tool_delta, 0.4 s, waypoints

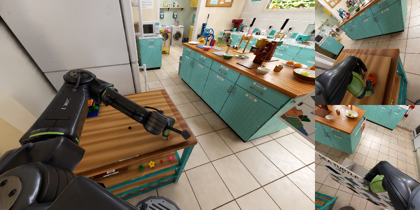R 643 72 132, -35 91 23, 93 32 18, 0, tips 15 40 124, 19 53 126, 4 54 125, -13 52 122, -27 52 109. L 54 467 308, 1 100 0, -45 1 -89, 15, tips 17 -26 107, 17 -68 108, 6 -44 74, -10 -40 66, -22 -39 60. Base. Head 24 41. Camera 1361, 0 66 75, 100 0 0

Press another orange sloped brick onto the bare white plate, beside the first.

R500499500500500500501t505520492i500485494m500497499r500498499 L500499525500500500501t500500500i501499500m499500500r500500499l500500500 B500500500
